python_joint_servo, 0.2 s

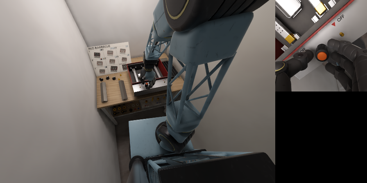R joints -34 13 -30 135 11 34 123, 491 55 144, 1 0 -100, -60 -80 0, 37, tips 0 -29 176, 30 22 177, 0 31 178, -30 21 176. Torso joints 497. Base. Camera 9 195 795, 53 -7 -84, -13 -99 0
arm.servo_j([-0.600, 0.222, -0.516, 2.353, 0.197, 0.599, 2.149])
arm.gripper.move(0.037)
arm.move_thumb(0.000, -0.029, 0.176)
arm.move_index(0.030, 0.022, 0.177)
arm.move_middle(0.000, 0.031, 0.178)
arm.move_ring(-0.030, 0.021, 0.176)
torso.move(0.497)
base.move(0.000, 0.000, 0.000)

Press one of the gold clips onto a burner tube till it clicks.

arm.servo_j([-0.602, 0.218, -0.518, 2.351, 0.193, 0.603, 2.153])
arm.move_thumb(0.000, -0.030, 0.176)
arm.move_index(0.030, 0.028, 0.178)
arm.move_middle(0.000, 0.030, 0.178)
arm.move_ring(-0.030, 0.027, 0.177)
